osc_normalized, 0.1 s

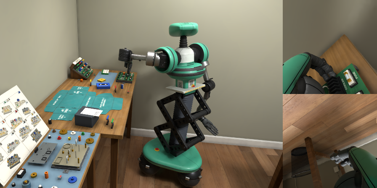R -200 -287 452, -95 32 -1, -20 -63 -75, 96, tips 15 -12 123, 21 106 124, 4 106 125, -13 107 122, -28 104 102. L 608 92 852, 10 10 -99, -72 69 0, 32, tips 15 -23 125, 24 -69 125, 7 -70 125, -10 -43 56, -22 -41 51. Base. Camera -1007 1406 1546, 67 -62 -41, -66 -75 7

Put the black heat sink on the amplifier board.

[0.000, 0.000, 0.000, 0.000, 0.000, 0.000, -1.00, 0.000, 0.000, 0.000, 0.000, 0.000, 0.000, 0.000, 0.000, 0.000, 0.000, 0.000, 0.000, 0.000, 0.000, 0.000, 0.000, 0.000, 0.000, 0.000, 0.000, 0.000, 0.62, -0.003, 0.029, 0.006, 0.003, -0.016, 0.003, 0.003, -0.016, 0.003, 0.000, 0.000, 0.000, 0.000, 0.000, 0.000, 0.000, 0.000, 0.000]
